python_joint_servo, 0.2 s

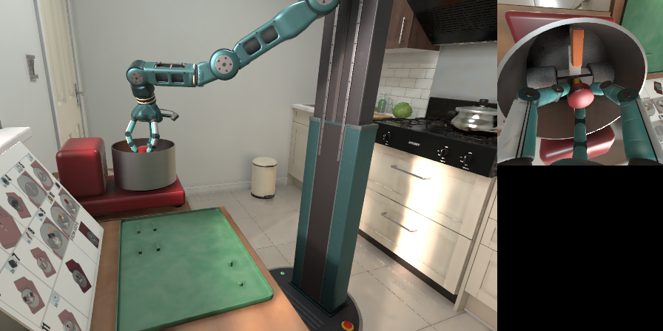R joints 33 48 42 -23 -94 -79, 531 -295 181, 20 20 -96, 67 68 28, 36, tips 0 -27 152, 23 13 152, -23 13 152. Torso joints 798. Base. Camera 824 664 445, -58 -75 -31, -80 60 4
arm.servo_j([0.573, 0.838, 0.726, -0.407, -1.642, -1.378])
arm.gripper.move(0.036)
arm.move_thumb(0.000, -0.027, 0.152)
arm.move_index(0.023, 0.013, 0.152)
arm.move_middle(-0.023, 0.013, 0.152)
torso.move(0.798)
base.move(0.000, 0.000, 0.000)

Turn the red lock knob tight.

arm.servo_j([0.576, 0.841, 0.723, -0.333, -1.805, -0.971])
arm.gripper.move(0.022)
arm.move_thumb(0.000, -0.012, 0.146)
arm.move_index(0.004, 0.002, 0.143)
arm.move_middle(-0.003, 0.001, 0.142)
